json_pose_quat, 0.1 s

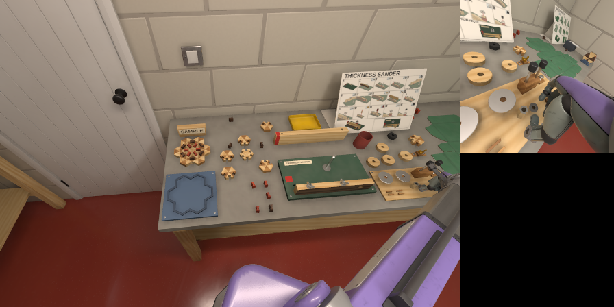R 693 -418 54, 14 16 -98, 76 -65 0, 15, tips 17 24 104, 17 72 105, 6 36 87, -8 31 78, -18 32 71. Base. Camera 26 194 829, 57 20 -80, 33 -94 0
{"arm": {"position": [0.693, -0.418, 0.054], "rotation": [0.045, -0.904, -0.414, -0.099], "gripper": 0.015, "thumb": [0.017, 0.024, 0.104], "index": [0.017, 0.072, 0.105], "middle": [0.006, 0.036, 0.087], "ring": [-0.008, 0.031, 0.078], "little": [-0.018, 0.032, 0.071]}, "base": [0.000, 0.000, 0.000]}

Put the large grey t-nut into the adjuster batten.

{"arm": {"position": [0.709, -0.437, 0.030], "rotation": [0.042, -0.913, -0.395, -0.096], "index": [0.017, 0.071, 0.105], "ring": [-0.009, 0.031, 0.078]}}
